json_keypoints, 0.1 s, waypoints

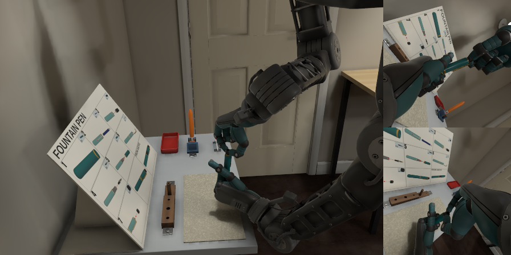R 222 -12 159, 4 -3 -100, 53 -85 5, 2, tips 18 34 106, 18 57 108, 7 45 62, -11 43 56. L 230 -62 100, 11 -95 31, -98 -15 -11, 0, tips 65 -96 79, 23 -45 56, 5 -44 52, -12 -42 47. Base. Camera 309 643 559, 0 -90 -44, -100 3 -6
{"right": {"points": [217.0, -8.7, 278.6, 216.7, -3.1, 158.3, 228.0, -21.3, 159.3], "thumb": [17.6, 34.1, 106.3], "index": [18.5, 56.5, 108.0], "middle": [6.7, 44.7, 62.4], "ring": [-10.7, 43.0, 55.6]}, "left": {"points": [217.2, 51.5, 63.7, 220.0, -63.5, 99.3, 239.6, -60.6, 101.6], "thumb": [64.6, -95.9, 79.5], "index": [22.6, -45.5, 56.0], "middle": [5.3, -44.3, 51.7], "ring": [-12.2, -42.4, 46.9]}, "base": [0.0, 0.0, 0.000]}

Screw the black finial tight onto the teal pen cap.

{"right": {"points": [216.1, -9.1, 278.5, 213.2, -0.2, 157.9, 228.9, -26.0, 159.4], "thumb": [17.1, 26.6, 107.5], "index": [17.9, 64.3, 107.9], "middle": [6.7, 44.9, 63.3], "ring": [-10.8, 42.5, 56.5]}, "left": {"points": [216.3, 50.4, 64.0, 219.1, -64.6, 99.5, 238.8, -61.7, 101.6], "thumb": [64.5, -95.2, 79.8], "index": [22.7, -49.0, 55.3], "middle": [5.1, -48.8, 53.0], "ring": [-12.5, -45.2, 45.9]}, "base": [0.1, 0.1, 0.000]}
